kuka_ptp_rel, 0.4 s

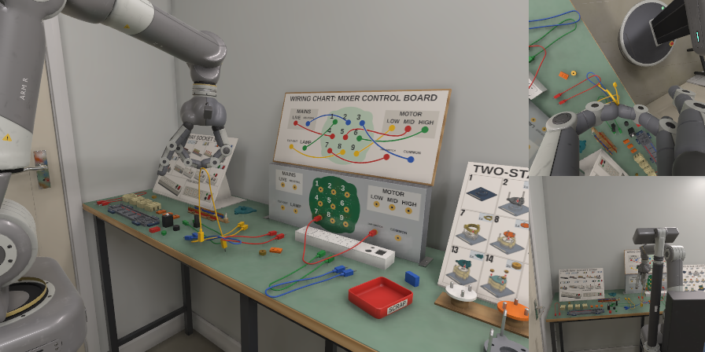R joints 7 7 21 98 -31 97 -166, 499 100 248, -10 0 -100, -87 48 8, 0, tips 0 -9 158, 30 94 176, 0 9 160, -30 95 176. Torso joints 669. Base. Camera 47 -651 416, 65 73 -22, 75 -66 -1

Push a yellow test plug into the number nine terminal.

PTP_REL {A1 0.07, A2 -0.64, A3 -0.06, A4 -1.92, A5 -1.27, A6 3.38, A7 -1.70}
SET_middle({middle_x 0.0, middle_y -1.1, middle_z -1.1})
